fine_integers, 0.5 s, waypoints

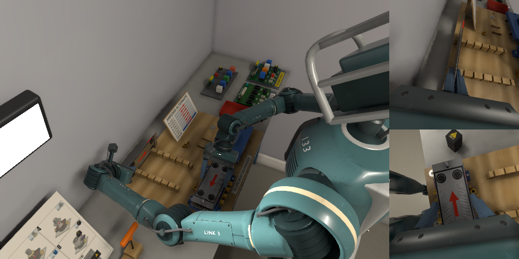R 361 31 95, -9 46 -88, 98 21 1, 76. L 634 169 79, 15 -72 -68, -98 -20 0, 3. Base. Camera 69 565 946, 41 -57 -71, -80 -60 2
36058,3066,9466,-17208,-21248,-4355,7615,63354,16871,7854,19292,-15733,8492,316,0,0,0

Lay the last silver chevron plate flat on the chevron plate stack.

36088,3074,8523,-17204,-21243,-4366,6621,63344,16869,7905,19297,-15742,8511,7,-13,12,-1
